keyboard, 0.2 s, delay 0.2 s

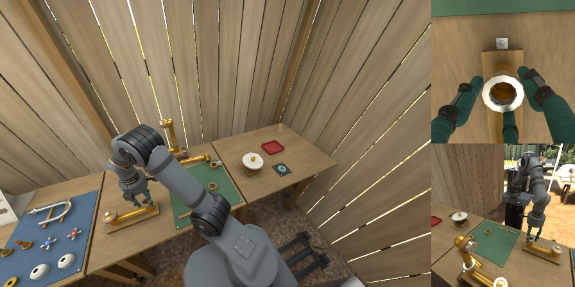R -354 704 357, 0 100 0, 89 0 -46, 56. Base. Camera 810, 0 66 75, 100 0 0

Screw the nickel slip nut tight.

> e11 x7
